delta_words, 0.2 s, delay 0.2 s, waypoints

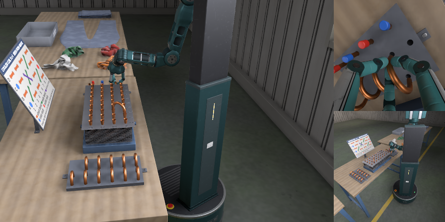R -280 804 1894, -11 97 22, 51 25 -83, 7, tips 0 -11 151, 10 6 152, -11 6 152. Base. Camera 869, 1 46 89, 100 -3 0

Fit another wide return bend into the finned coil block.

R right 2 up 42 near 21 ccw 6 tipright 1 close 7t500507497i489494494m511494493 B500500500
